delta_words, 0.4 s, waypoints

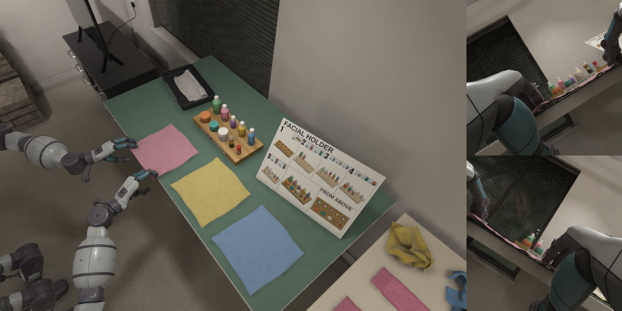R -387 1075 668, 54 60 59, 41 -80 45, 69, tips 21 13 153, 30 101 154, 6 103 154. L -511 1075 837, 70 60 37, -54 80 -28, 71, tips 21 -12 153, 29 -104 155, 5 -103 154. Base. Camera 1054, -1 80 60, 100 1 0

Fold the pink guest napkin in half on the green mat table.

R right 2 up 11 away 3 tipaway 0 close 13t500515500i500499500m501500500 L right 2 up 11 away 1 tipaway 0 close 13t500485500i501500500m500499500
